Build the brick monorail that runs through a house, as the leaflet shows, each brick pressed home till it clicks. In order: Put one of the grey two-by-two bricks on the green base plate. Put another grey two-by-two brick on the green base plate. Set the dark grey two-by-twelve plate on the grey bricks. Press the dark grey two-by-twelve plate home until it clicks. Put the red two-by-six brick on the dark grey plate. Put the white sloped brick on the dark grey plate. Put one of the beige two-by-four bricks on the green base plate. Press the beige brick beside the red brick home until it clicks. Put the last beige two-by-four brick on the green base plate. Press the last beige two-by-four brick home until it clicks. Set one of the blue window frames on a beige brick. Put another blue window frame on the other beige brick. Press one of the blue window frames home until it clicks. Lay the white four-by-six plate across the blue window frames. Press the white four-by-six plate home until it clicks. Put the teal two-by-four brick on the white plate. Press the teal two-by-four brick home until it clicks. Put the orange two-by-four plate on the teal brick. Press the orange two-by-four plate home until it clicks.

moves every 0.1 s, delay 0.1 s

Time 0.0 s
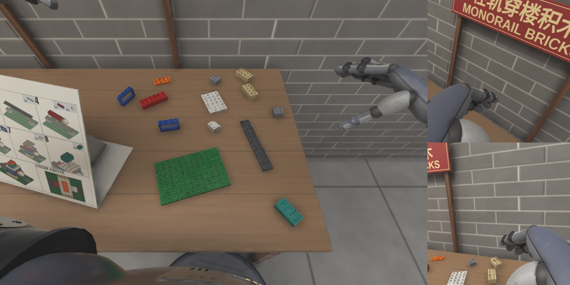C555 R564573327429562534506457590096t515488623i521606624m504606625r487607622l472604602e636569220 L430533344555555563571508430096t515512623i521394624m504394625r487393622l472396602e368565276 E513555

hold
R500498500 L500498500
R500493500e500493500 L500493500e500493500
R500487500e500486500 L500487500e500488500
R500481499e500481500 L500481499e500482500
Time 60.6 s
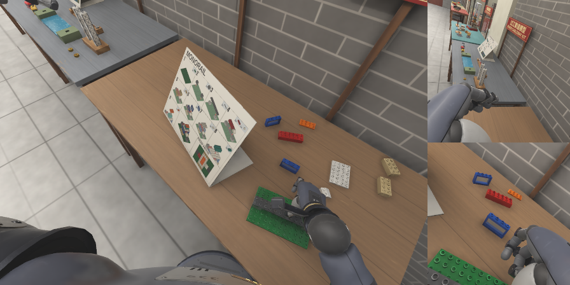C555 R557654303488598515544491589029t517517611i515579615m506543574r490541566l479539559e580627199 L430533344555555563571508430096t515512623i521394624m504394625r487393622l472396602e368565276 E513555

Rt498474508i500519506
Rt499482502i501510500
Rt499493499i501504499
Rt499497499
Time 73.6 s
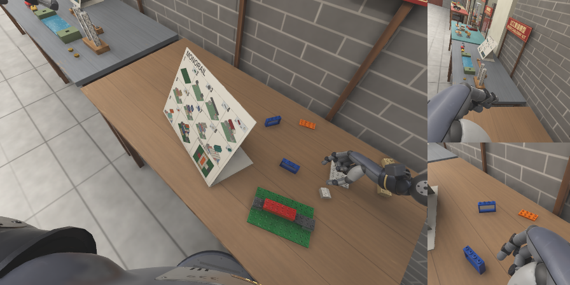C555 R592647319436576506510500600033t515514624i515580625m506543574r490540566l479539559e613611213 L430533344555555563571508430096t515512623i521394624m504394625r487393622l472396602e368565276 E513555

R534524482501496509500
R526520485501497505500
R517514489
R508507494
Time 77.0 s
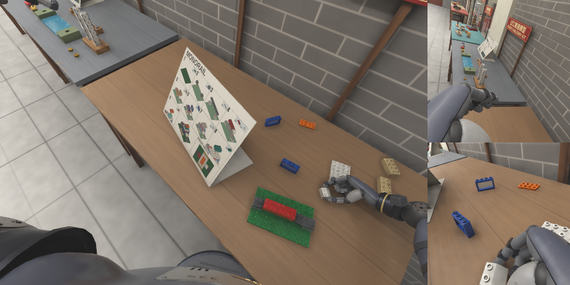C555 R596668314427568503504500600013t514526624i518566625m507543568r490540560l479540554e606618216 L430533344555555563571508430096t515512623i521394624m504394625r487393622l472396602e368565276 E513555

R488477496499505499500t504521494i499478492m500500497r500501497l500500498
R474475490499509499500t505522494i497477492m500500497l500501498
R465478481499513499500i500477492m500501498
R462482474499516498500t504521494i503480494m500501498r499501499
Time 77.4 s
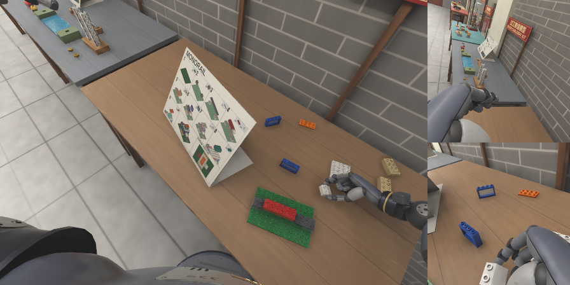C555 R589658311429569509514501599014t516525624i515566625m507544564r491541557l479541552e606614202 L430533344555556563571508430096t515512623i521394624m504394625r487393622l472396602e367565275 E513555

R463483468500517499500t503518495i503483495m500501499l500501499
R465483466500517501500t501516496i502485496m500501499r499501499
R467488466500516502500i502484495r500502499e452501453
R471495470500514502500t500518495i502482494e444503460
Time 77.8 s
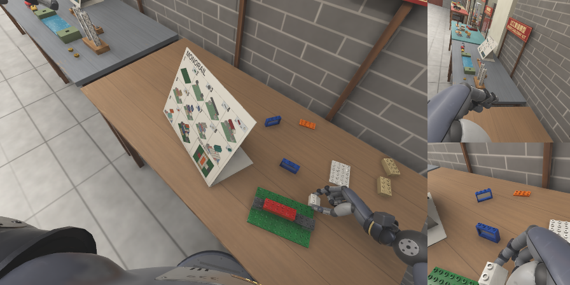C555 R573651298434570527539501592015t517525624i515566626m507545563r490542556l478542551e592612180 L430533344555555563571508430096t515512623i521394624m504394625r487393622l472396602e367565276 E513555

R480505480500508502500e461501476
R489512491e484500491
R496510498t501519494i503481494e497500498
R500504500e501500500
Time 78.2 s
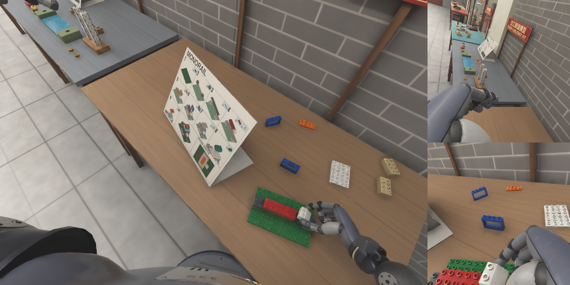C555 R566653291436569534548502588015t517525624i515566625m507545562r490543556l478542551e581612174 L430533344555555563571508430096t515512623i521394624m504394625r487393622l472396602e368565276 E513555

Rt500520494e502500500
Rt501522494i504479493
Rt501524493i504477492
hold
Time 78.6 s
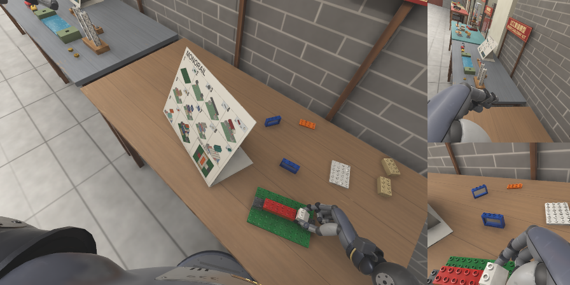C555 R566654291436569533548502588015t516525624i515566625m507545562r490543556l478542551e581612174 L430533344555555563571508430096t515512623i521394624m504394625r487393622l472396602e368565276 E513555

hold
Re487506500
Rt501523493e473511502
Re467513503
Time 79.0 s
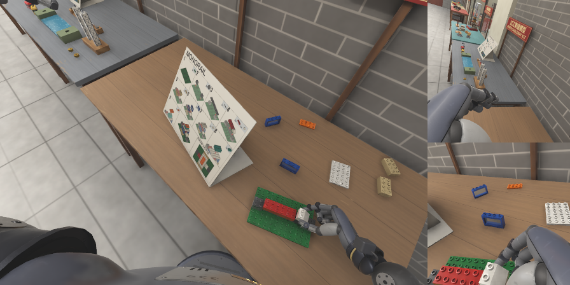C555 R566654291435569533548502588015t516525624i515566625m507545562r490543556l478542551e575614174 L430533344555556563571508430096t515512623i521394624m504394625r487393622l472396602e367565276 E513555

Rt501522493i504478492e466513505
Re467513507
Re477508506
Rt501524493i503477492
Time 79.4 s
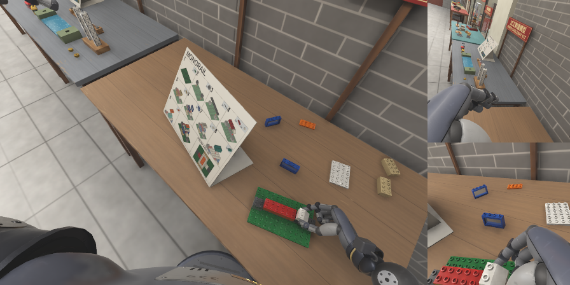C555 R566654291436569533548502588015t516525624i516566625m507545562r490543556l478542551e563619177 L430533344555556563571508430096t515512623i521394624m504394625r487393622l472396602e368565276 E513555

Rt502526492i503475491
hold
Rt503525492
Rt503524492i502476491
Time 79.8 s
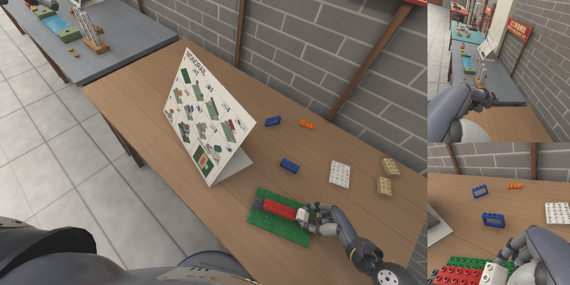C555 R566654291436569533548502588015t515526624i517566626m507545562r490543556l478542551e562619177 L430533344555555563571508430096t515512623i521394624m504394625r487393622l472396602e368565276 E513555

R501496500
R502491500501498499500
R504492500502495499500
R505497501502493498500t503523493i502477492
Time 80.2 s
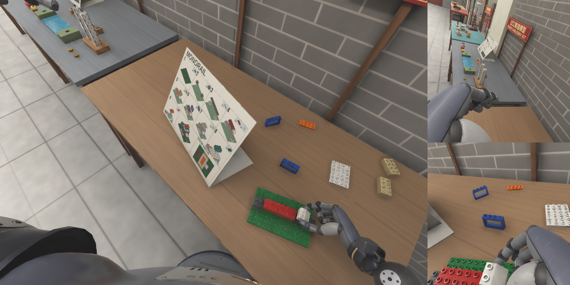C555 R566652291435569532546501589015t515526624i517566626m507545562r490543556l478542551e566619177 L430533344555555563571508430096t515512623i521394624m504394625r487393622l472396602e368565276 E513555

R502504502502493498500
R497509502502495499500
R496508501t502521494i503479493
R497503501500499500500t502520494i504480493
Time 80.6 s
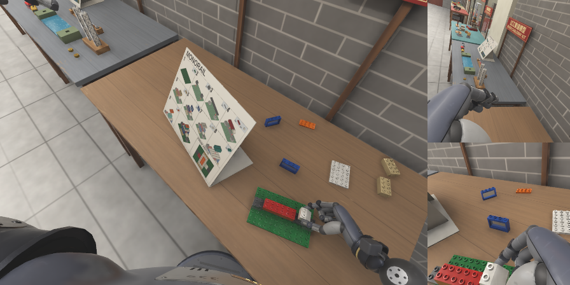C555 R566654291434570529538497593015t516526624i515566625m507545562r490543556l478542551e570619178 L430533344555556563571508430096t515512623i521394624m504394625r487393622l472396602e367565276 E513555

R499500500t501519495i503481494
hold
Ri503480493
Ri503481494
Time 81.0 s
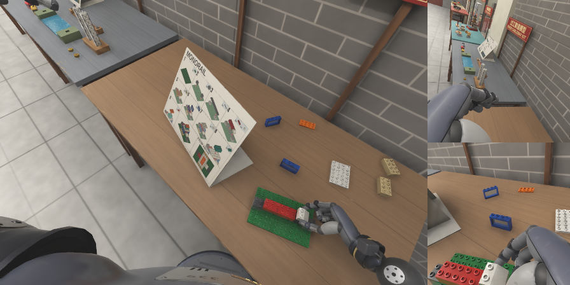C555 R566654291434570528537498593015t516525624i515566625m507545562r490543556l478542551e570619178 L430533344555555563571508430096t515512623i521394624m504394625r487393622l472396602e368565276 E513555

hold
R501501500t502521494i503481494
R502503500500501500500
R502505500
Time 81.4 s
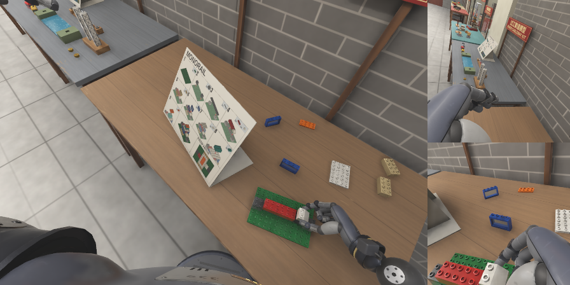C555 R566654291434570528537498593015t516525624i515566625m507545562r490543556l478542551e570619178 L430533344555555563571508430096t515512623i521394624m504394625r487393622l472396602e368565276 E513555

R501506500500501501500t502522494i503479493
R500507500t502523493i503478492
R500508500
R499507500
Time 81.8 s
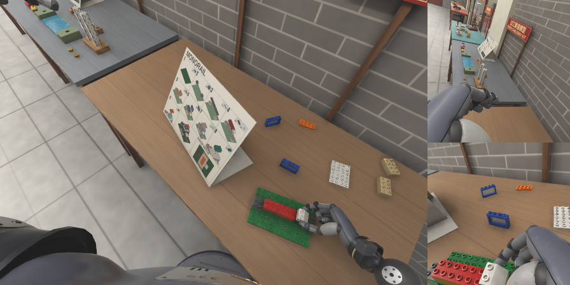C555 R567657291434569529539498592015t516525624i515566625m507545562r490543556l478542551e570619178 L430533344555555563571508430096t515512623i521394624m504394625r487393622l472396602e368565276 E513555

R498506501
R499504501
R500503500
R500502500
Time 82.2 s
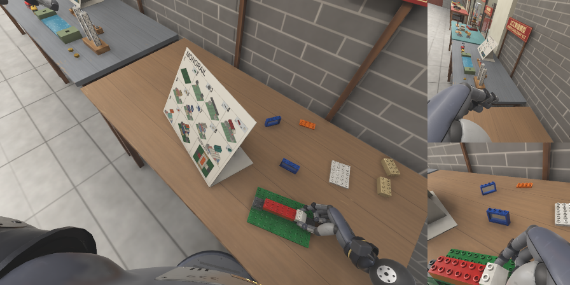C555 R566660292434569529539498592015t516525624i515566625m507545562r490543556l478542551e569619178 L430533344555555563571508430096t515512623i521394624m504394625r487393622l472396602e368565276 E513555

R500502500
hold
R500501500
R500501500
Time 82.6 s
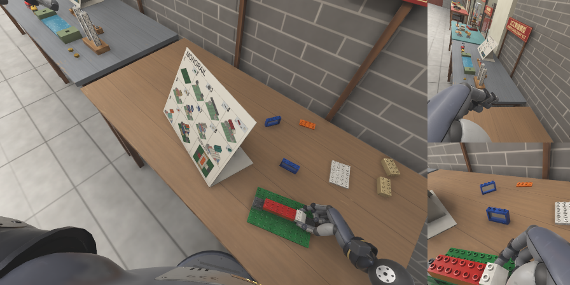C555 R566660292434569529539498592015t516525624i515566625m507545562r490543556l478542551e569620179 L430533344555555563571508430096t515512623i521394624m504394625r487393622l472396602e368565276 E513555

hold
R500501500
hold
R499501499
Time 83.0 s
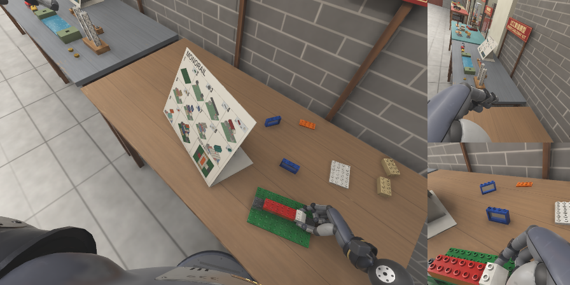C555 R566660292434569529539498592015t516525624i515566625m507545562r490543556l478542551e569620179 L430533344555555563571508430096t515512623i521394624m504394625r487393622l472396602e368565276 E513555

R500501499t501524493i504477492
R500502500t502535486i506466485m500500501l500500501
R500502500t503540482i507462480
R500504500t503541482i507461480
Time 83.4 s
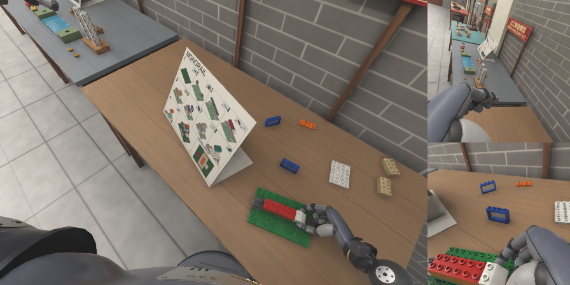C555 R566661292434569529539498592015t516525624i516565625m507545563r490543556l478542551e569620179 L430533344555555563571508430096t515512623i521394624m504394625r487393622l472396602e368565276 E513555

R500506500
R501508500m500500499
R501510500
R501511500499500499500
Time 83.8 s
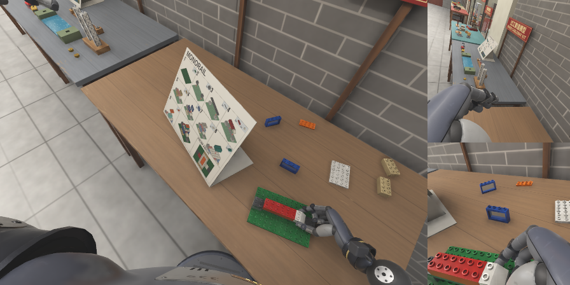C555 R566662292434569530539497592014t517526624i515565625m507545563r490543556l478542551e570620179 L430533344555555563571508430096t515512623i521394624m504394625r487393622l472396602e368565276 E513555

R501512500
R500513500
R500512500
R500509500
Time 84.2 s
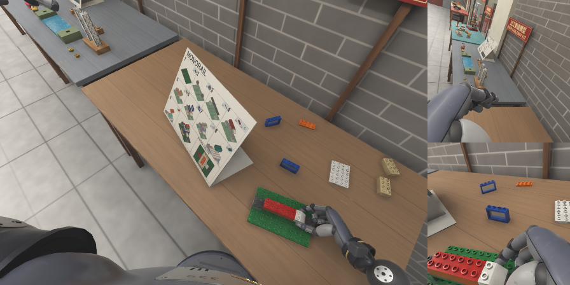C555 R567662292434569530538497592014t518526624i516565625m507545562r490543556l478542551e570620180 L430533344555555563571508430096t515512623i521394624m504394625r487393622l472396602e368565276 E513555

R500506500
R500505500
R500505500
hold
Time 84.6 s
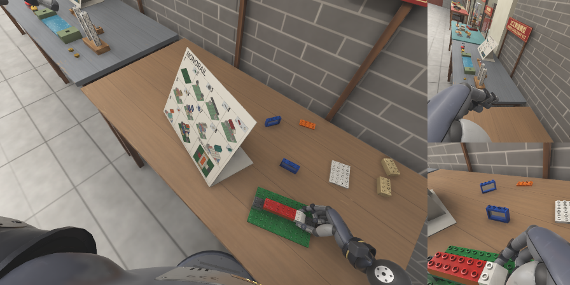C555 R566662292434569529538497592014t517526624i516565625m507545562r490543556l478542551e570620179 L430533344555555563571508430096t515512623i521394624m504394625r487393622l472396602e368565276 E513555

hold
R500502500
R500499500t502532488i505469487
R500499500t501511497i502489497
R500499500t501499500i500501500
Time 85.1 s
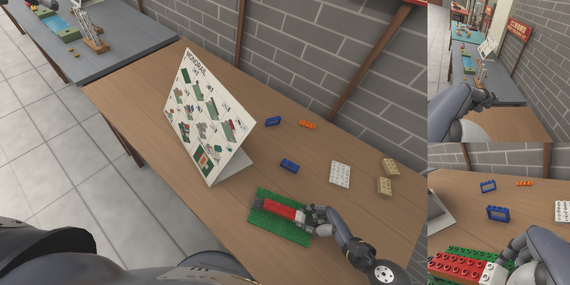C555 R566661291434570529538498592015t516526624i516566625m507545562r490543556l478542551e569619178 L430533344555556563571508430096t515512623i521394624m504394625r487393622l472396602e368565276 E513555

Rt501498500i500502500
Rt501497500i500503500
Rt501496500i500503500
Rt499494500i499507500m500499505r500498504l501498503
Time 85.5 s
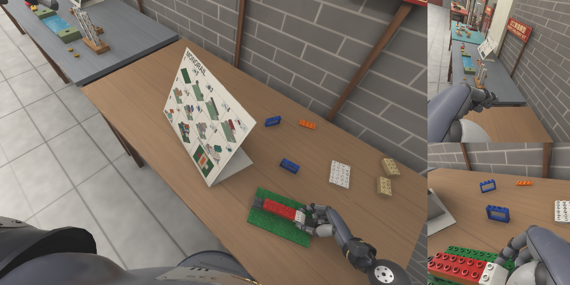C555 R566661292434570529539498592019t517523624i516569626m507545562r490543556l478542551e569619178 L430533344555555563571508430096t515512623i521394624m504394625r487393622l472396602e368565276 E513555

Rt498496500i499505500m500498507r500499503l500499503
Rt498499500i500503500m500499508r500498507l500499504
Rm500500506r500499504
R500498500m500500505r500500504
